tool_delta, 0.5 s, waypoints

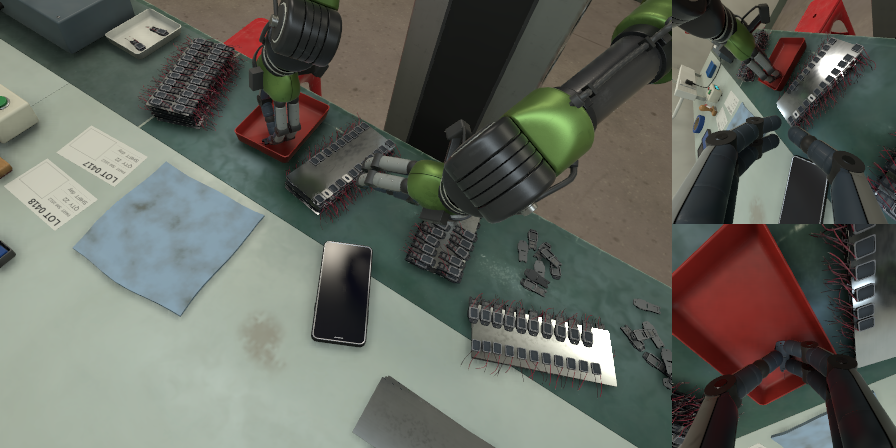R -53 598 572, -4 99 -10, 53 -6 -84, 1, tips 0 -10 144, 12 8 146, -12 8 146. L 97 500 397, -59 60 54, 74 67 7, 7, tips 0 13 146, 12 -11 146, -12 -12 146. Camera 621, 7 84 54, 100 -9 0

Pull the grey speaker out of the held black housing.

R500501493500500500499t500504499i500496499m500497499 L500500500500500500499t500500500i500500500m500500500
